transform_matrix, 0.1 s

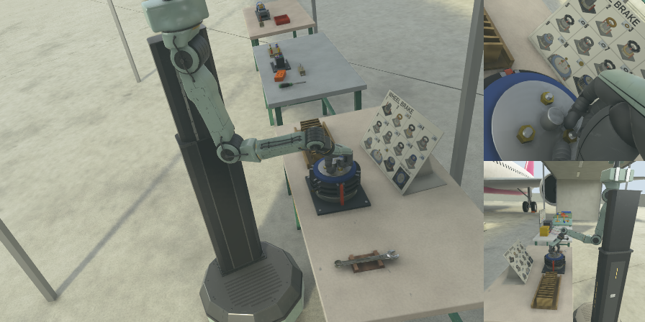R 265 445 140, 0 0 -100, -24 97 0, 10, tips 23 36 129, 24 78 131, 8 52 89, -13 49 79. Base. Camera 1421 -210 1156, -81 18 -56, 34 92 -19
matrix: -0.971 -0.239 -0.001 0.265 -0.239 0.971 0.003 0.445 0.000 0.003 -1.000 0.140; gripper: 0.010; thumb: 0.023 0.036 0.129; index: 0.024 0.078 0.131; middle: 0.008 0.052 0.089; ring: -0.013 0.049 0.079
base: 0.000 0.000 0.000

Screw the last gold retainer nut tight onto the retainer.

matrix: -0.972 -0.236 0.002 0.285 -0.236 0.972 -0.001 0.459 -0.002 -0.002 -1.000 0.139; gripper: 0.009; thumb: 0.023 0.037 0.128; index: 0.023 0.076 0.130; middle: 0.008 0.052 0.088
